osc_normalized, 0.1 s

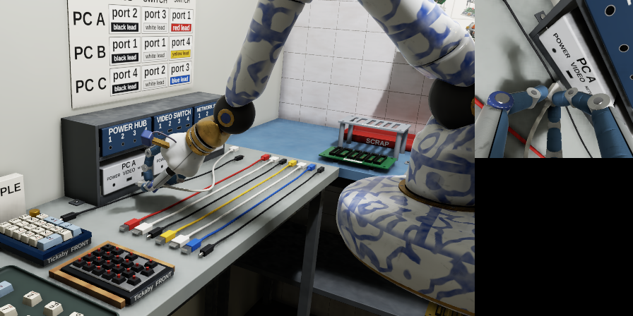R 590 176 45, 74 5 -67, 35 -88 32, 11, tips 0 -17 146, 5 3 139, -14 9 146. Base. Camera -35 862 383, 50 -82 -29, -84 -54 6

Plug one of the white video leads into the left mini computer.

[0.000, 0.000, 0.000, 0.000, 0.000, 0.000, 1.00, 0.000, 0.000, 0.000, 0.000, 0.000, 0.000, 0.000, 0.000, 0.000, 0.000, 0.000, 0.000]
